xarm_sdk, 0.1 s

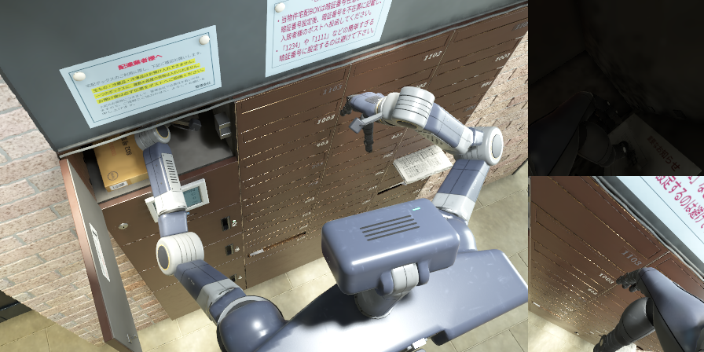R 427 -210 1428, 0 0 -100, 100 0 0, 96, tips 15 -12 123, 21 106 124, 4 106 125, -13 107 122, -28 104 102. L 828 143 1301, 60 -27 -75, -68 32 -66, 30, tips 15 -24 124, 21 -69 125, 4 -69 125, -12 -70 122, -27 -72 109. Camera -76 269 2338, 45 -21 -87, -40 -92 2
right.set_servo_cartesian([426.7, -210.5, 1428.1, -179.8, 0.0, 89.9])
right.set_gripper_position(850)
right.move_thumb(14.9, -12.0, 123.1)
right.move_index(21.1, 105.6, 124.2)
right.move_middle(3.9, 106.3, 125.3)
right.move_ring(-12.6, 106.7, 121.6)
right.move_little(-28.2, 104.3, 102.2)
left.set_servo_cartesian([827.7, 142.6, 1301.2, -138.9, 0.3, -115.0])
left.set_gripper_position(265)
left.move_thumb(15.2, -24.4, 124.1)
left.move_index(21.0, -69.3, 125.4)
left.move_middle(4.1, -69.4, 125.4)
left.move_ring(-12.4, -69.9, 121.6)
left.move_little(-27.4, -72.0, 109.4)

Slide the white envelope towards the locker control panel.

right.set_servo_cartesian([426.4, -210.6, 1428.1, -179.9, 0.0, 89.9])
left.set_servo_cartesian([795.6, 142.0, 1300.1, -139.0, 0.3, -115.1])
left.set_gripper_position(266)
left.move_thumb(15.3, -24.7, 124.3)
left.move_middle(4.1, -68.7, 124.9)
left.move_ring(-12.5, -70.0, 121.7)
left.move_little(-27.4, -71.9, 109.4)
